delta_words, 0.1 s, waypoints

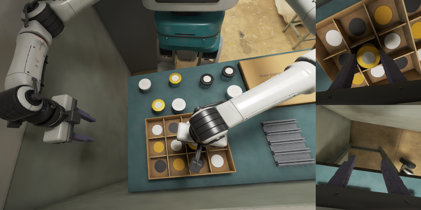R -323 487 113, 0 100 0, -9 0 100, 63. L 61 565 72, 0 100 0, -98 0 18, 56. Base. Camera 1425, -13 92 37, 99 14 0

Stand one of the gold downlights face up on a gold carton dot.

R down 1 tipaway 0 L down 1 ccw 1 open 9 B500500500
